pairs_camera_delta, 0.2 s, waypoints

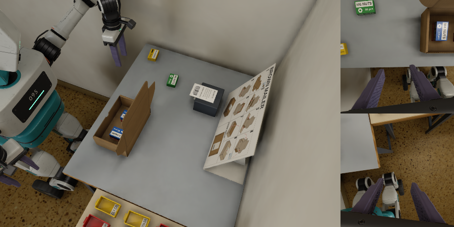R -490 208 854, 1 49 87, -63 68 -38, 63. L -215 -242 1100, 2 57 82, -24 80 -55, 58. Base. Camera 1010, 3 -52 -85

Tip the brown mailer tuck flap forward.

R: position x=+0 y=+0 z=+0 rotation rx=+0.1 ry=+0.0 rz=+0.0 | L: position x=+9 y=+34 z=-45 rotation rx=-0.9 ry=+5.4 rz=-0.4 grip=+31 | base forward=+0 left=+0 turn_left=+0.0
